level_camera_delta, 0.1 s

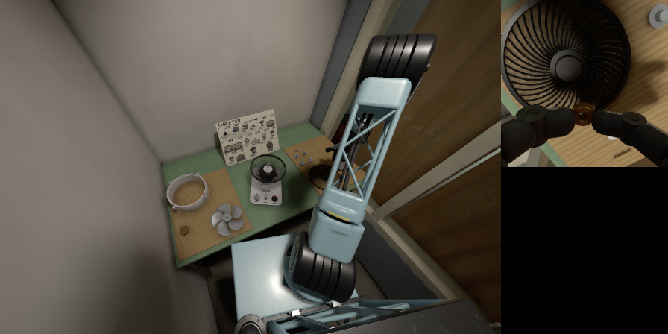R 514 790 649, 2 99 11, 11 -11 99, 14, tips 0 -21 158, 30 105 171, 0 17 160, -30 105 170. Base. Camera 1700, 0 78 62, 100 0 0

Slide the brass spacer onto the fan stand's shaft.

R437479494499515500486t500502498i500500500m500497498r500500500 B500500500
